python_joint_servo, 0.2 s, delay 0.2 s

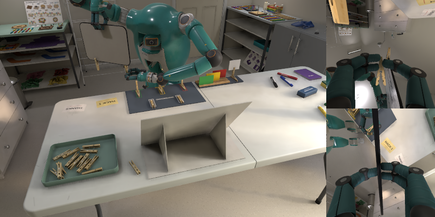R joints 132 57 -69 91 -63 108 -114, 455 -104 1156, 0 0 -100, 100 7 0, 1, tips 0 -11 129, 12 7 130, -12 7 131. L joints 69 61 -80 113 28 25 -61, 399 -28 890, 7 -100 0, 100 7 1, 3, tips 0 12 129, 12 -8 130, -12 -10 130. Torso joints 423. Base. Camera 1371 710 1451, -73 -38 -57, -44 90 -3
right.servo_j([2.301, 0.996, -1.201, 1.592, -1.105, 1.892, -1.994])
right.gripper.move(0.001)
right.move_thumb(0.000, -0.011, 0.129)
right.move_index(0.012, 0.007, 0.130)
right.move_middle(-0.012, 0.007, 0.131)
left.servo_j([1.207, 1.070, -1.391, 1.977, 0.493, 0.435, -1.064])
left.gripper.move(0.003)
left.move_thumb(0.000, 0.012, 0.129)
left.move_index(0.012, -0.008, 0.130)
left.move_middle(-0.012, -0.010, 0.130)
torso.move(0.423)
base.move(0.000, 0.000, 0.000)

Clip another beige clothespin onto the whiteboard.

right.servo_j([2.301, 0.996, -1.201, 1.591, -1.105, 1.893, -1.994])
right.gripper.move(0.000)
right.move_thumb(0.000, 0.006, 0.118)
right.move_index(0.012, -0.007, 0.121)
right.move_middle(-0.012, -0.011, 0.117)
left.servo_j([1.240, 1.059, -1.406, 1.928, 0.482, 0.464, -1.030])
left.gripper.move(0.000)
left.move_thumb(0.000, -0.001, 0.120)
left.move_index(0.012, 0.000, 0.125)
left.move_middle(-0.012, 0.001, 0.124)
